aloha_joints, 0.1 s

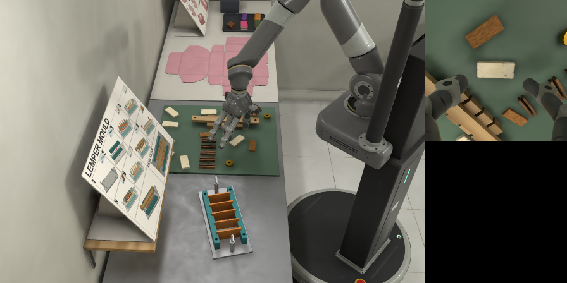R joints -8 31 33 121 -37 40 -42, 425 279 75, -1 3 -100, -2 100 3, 77, tips 0 -51 176, 30 125 156, 0 49 178, -30 124 157. Torso joints 709. Base. Camera -472 1307 1269, 52 -52 -68, -72 -70 -2
[-0.135, 0.545, 0.581, 2.103, -0.651, 0.706, -0.736, 0.50, 0.000, -0.051, 0.176, 0.030, 0.125, 0.156, 0.000, 0.049, 0.178, -0.030, 0.124, 0.157, 0.709, 0.000, 0.000, 0.000]

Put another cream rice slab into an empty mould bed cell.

[-0.142, 0.551, 0.573, 2.105, -0.656, 0.695, -0.725, 0.50, 0.000, -0.052, 0.176, 0.030, 0.125, 0.156, 0.000, 0.049, 0.178, -0.030, 0.124, 0.157, 0.709, 0.000, 0.000, 0.000]
